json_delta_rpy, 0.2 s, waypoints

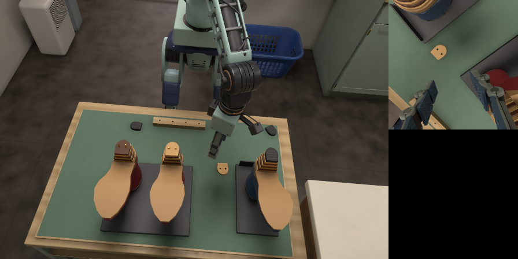R 577 79 203, -2 -6 -100, 93 -37 0, 60. Base. Camera 1050 5 932, -58 0 -82, -7 100 5

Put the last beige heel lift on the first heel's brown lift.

{"arm": {"position": {"x": -10.8, "y": 21.7, "z": -51.9}, "rotation": {"roll": 2.0, "pitch": -0.7, "yaw": 13.7}}}
